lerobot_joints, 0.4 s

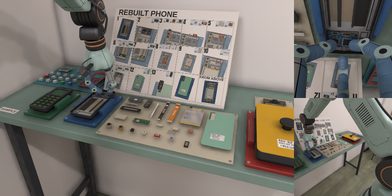R joints -10 29 89 -5 44 -54, 553 88 40, 15 0 -99, 40 92 6, 24, tips 0 -20 146, 17 10 146, -17 10 147. Torso joints 211. Camera -39 -345 397, 79 38 -48, 42 -91 -2
{"j1.pos": -9.5, "j2.pos": 28.5, "j3.pos": 89.0, "j4.pos": -4.6, "j5.pos": 44.2, "j6.pos": -54.0, "grip.pos": 17, "thumb_x.pos": 0.0, "thumb_y.pos": -20.1, "thumb_z.pos": 146.1, "index_x.pos": 17.2, "index_y.pos": 9.7, "index_z.pos": 146.2, "middle_x.pos": -17.2, "middle_y.pos": 10.1, "middle_z.pos": 146.5, "t1.pos": 211.3}

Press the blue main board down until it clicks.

{"j1.pos": -9.2, "j2.pos": 28.8, "j3.pos": 89.3, "j4.pos": -3.5, "j5.pos": 43.6, "j6.pos": -59.5, "grip.pos": 17, "thumb_x.pos": 0.0, "thumb_y.pos": -20.4, "thumb_z.pos": 146.1, "index_x.pos": 17.6, "index_y.pos": 9.9, "index_z.pos": 146.4, "middle_x.pos": -17.5, "middle_y.pos": 10.6, "middle_z.pos": 146.7, "t1.pos": 211.2}
